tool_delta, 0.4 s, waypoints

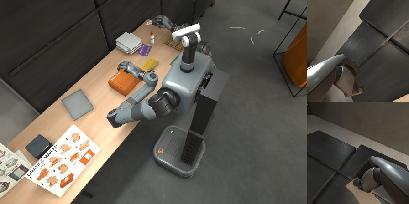R -36 1021 1302, -92 25 30, -23 -97 7, 0, tips 17 42 123, 24 53 125, 6 52 124, -13 51 121. L -243 1065 904, -80 50 34, 45 87 -21, 31, tips 17 -23 124, 26 -71 125, 6 -70 125, -15 -71 121. Base. Camera 2237, -3 86 51, 100 4 0

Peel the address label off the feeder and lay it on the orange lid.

R501500500t505525488i498481491m500492496r500497499 L499500500t500500500i500500500m500499499r500500500 B500500433
